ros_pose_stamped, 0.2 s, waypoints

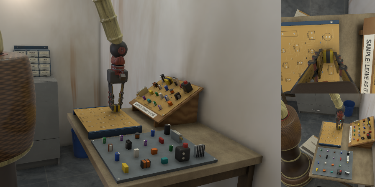R 611 5 55, 3 10 -99, 95 -31 0, 29. Camera -152 -984 412, 67 71 -23, 73 -68 4
pose: {position: {x: 0.6115, y: 0.0054, z: 0.0553}, orientation: {x: -0.808, y: -0.587, z: -0.042, w: 0.029}}
gripper: {position: 0.0289}

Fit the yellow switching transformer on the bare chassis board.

pose: {position: {x: 0.6110, y: 0.0054, z: 0.0519}, orientation: {x: -0.808, y: -0.587, z: -0.042, w: 0.029}}
gripper: {position: 0.0196}
